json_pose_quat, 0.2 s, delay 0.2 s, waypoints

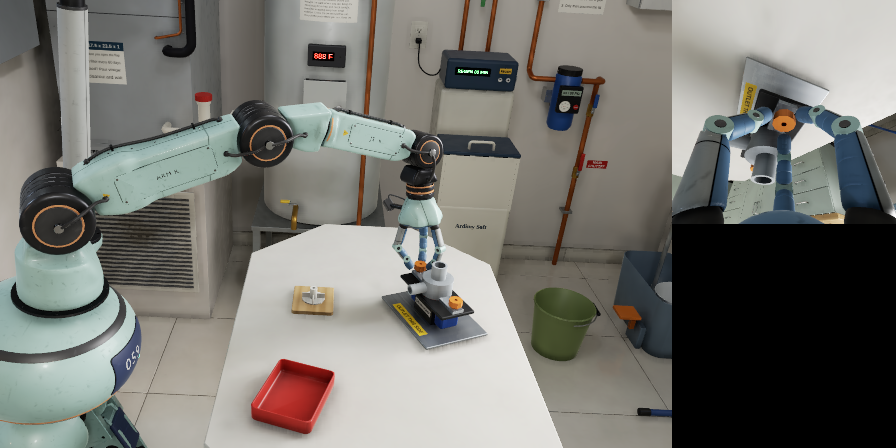R 651 254 100, 11 -14 -99, 95 30 6, 33, tips 0 -24 147, 21 12 147, -21 13 147. Base. Camera 474 -980 807, -1 89 -45, 100 4 5
{"arm": {"position": [0.651, 0.254, 0.100], "rotation": [0.083, 0.591, 0.802, -0.024], "gripper": 0.033, "thumb": [0.000, -0.024, 0.147], "index": [0.021, 0.012, 0.147], "middle": [-0.021, 0.013, 0.147]}, "base": [0.000, 0.000, 0.000]}

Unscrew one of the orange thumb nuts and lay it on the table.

{"arm": {"position": [0.651, 0.253, 0.096], "rotation": [0.031, 0.852, 0.522, 0.008], "gripper": 0.032, "middle": [-0.021, 0.012, 0.146]}, "base": [0.001, 0.000, 0.000]}
